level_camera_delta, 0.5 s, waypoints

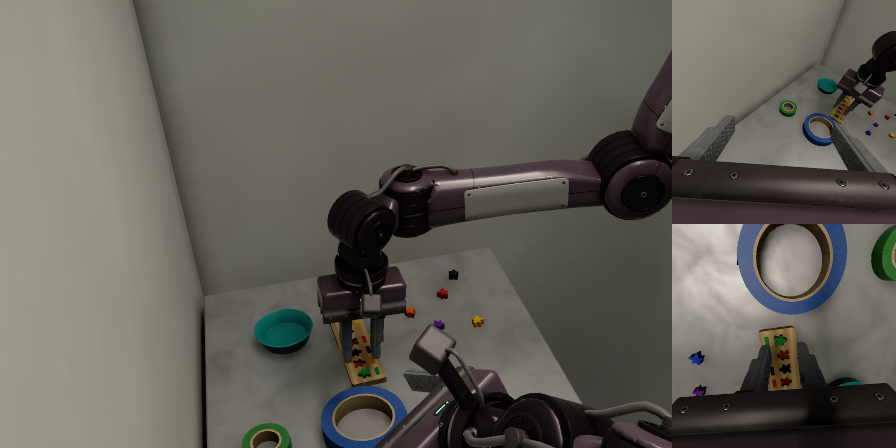R -36 726 818, -8 100 -1, -98 -8 -20, 29. L -16 523 495, -60 48 64, 70 -6 71, 110. Camera 781, -5 53 84, 100 10 0

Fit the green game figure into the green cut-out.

R513432502496500538521 L500500500500500500500
